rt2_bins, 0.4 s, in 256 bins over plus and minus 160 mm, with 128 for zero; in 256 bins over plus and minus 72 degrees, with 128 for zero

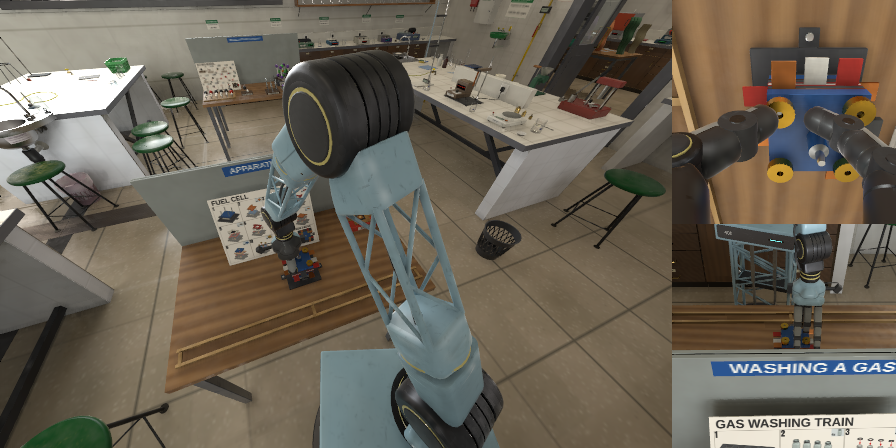R 513 356 899, 1 0 -100, 96 27 1, 20, tips 0 -17 172, 30 124 158, 0 26 178, -30 124 157. Camera 20 201 1645, 69 -2 -73, -3 -100 0

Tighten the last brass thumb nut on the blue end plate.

0 127 129 128 128 128 208 196 128 131 128 128 128 128 128 124 128 128 128 128
